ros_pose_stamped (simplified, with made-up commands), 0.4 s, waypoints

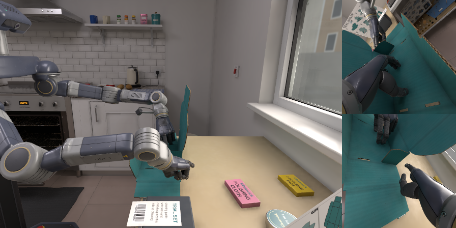R 690 -225 824, 7 8 -99, 63 77 10, 50, tips 28 83 87, 27 143 97, 4 153 102, -9 38 58, -21 38 54. L 659 24 838, 16 0 -99, -8 100 -1, 70, tips 15 -4 125, 24 -89 125, 6 -89 125, -10 -40 66, -21 -39 60. Base. Camera 662 -822 1231, 3 96 -26, 100 -3 1
right_pose: {position: {x: 0.6896, y: -0.2245, z: 0.8244}, orientation: {x: 0.335, y: 0.941, z: 0.048, w: 0.018}}
right_gripper: {position: 0.0500}
right_thumb: {thumb_x: 0.0281, thumb_y: 0.0832, thumb_z: 0.0875}
right_index: {index_x: 0.0269, index_y: 0.1434, index_z: 0.0968}
right_middle: {middle_x: 0.0043, middle_y: 0.1531, middle_z: 0.1022}
right_ring: {ring_x: -0.0095, ring_y: 0.0380, ring_z: 0.0583}
right_little: {little_x: -0.0209, little_y: 0.0381, little_z: 0.0542}
left_pose: {position: {x: 0.6587, y: 0.0243, z: 0.8383}, orientation: {x: -0.042, y: 0.996, z: -0.001, w: 0.082}}
left_gripper: {position: 0.0703}
left_thumb: {thumb_x: 0.0148, thumb_y: -0.0041, thumb_z: 0.1245}
left_index: {index_x: 0.0238, index_y: -0.0894, index_z: 0.1254}
left_middle: {middle_x: 0.0061, middle_y: -0.0893, middle_z: 0.1253}
left_ring: {ring_x: -0.0098, ring_y: -0.0402, ring_z: 0.0664}
left_little: {little_x: -0.0213, little_y: -0.0393, little_z: 0.0596}
base: {forward: 0.0000, left: 0.0000, turn_left: 0.000}

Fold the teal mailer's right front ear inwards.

right_pose: {position: {x: 0.6326, y: -0.2724, z: 0.8260}, orientation: {x: 0.335, y: 0.941, z: 0.048, w: 0.017}}
right_gripper: {position: 0.0506}
right_thumb: {thumb_x: 0.0281, thumb_y: 0.0831, thumb_z: 0.0875}
right_index: {index_x: 0.0273, index_y: 0.1441, index_z: 0.0971}
right_middle: {middle_x: 0.0043, middle_y: 0.1530, middle_z: 0.1023}
right_ring: {ring_x: -0.0096, ring_y: 0.0374, ring_z: 0.0585}
right_little: {little_x: -0.0203, little_y: 0.0376, little_z: 0.0545}
left_pose: {position: {x: 0.6570, y: 0.0261, z: 0.8296}, orientation: {x: -0.039, y: 0.996, z: 0.013, w: 0.080}}
left_gripper: {position: 0.0690}
left_thumb: {thumb_x: 0.0149, thumb_y: -0.0040, thumb_z: 0.1245}
left_index: {index_x: 0.0254, index_y: -0.0869, index_z: 0.1258}
left_middle: {middle_x: 0.0061, middle_y: -0.0899, middle_z: 0.1253}
left_ring: {ring_x: -0.0098, ring_y: -0.0396, ring_z: 0.0663}
left_little: {little_x: -0.0211, little_y: -0.0393, little_z: 0.0597}
